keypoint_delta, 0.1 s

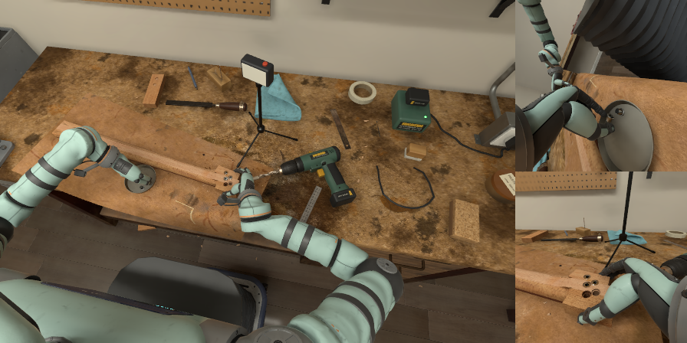R -106 724 332, -64 71 30, 42 -1 91, 67, tips 13 -2 105, 18 78 106, 4 78 106. L -377 725 345, 11 98 18, -86 1 50, 7, tips 13 -25 104, 13 -53 105, 5 -37 62. Base. Camera 750, -3 89 45, 100 4 0

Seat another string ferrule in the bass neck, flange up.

R500500501506500512493501484t501526500i499482500m500491500 L499504500496501503504501499t500500500i500500500m500500500 B500500500
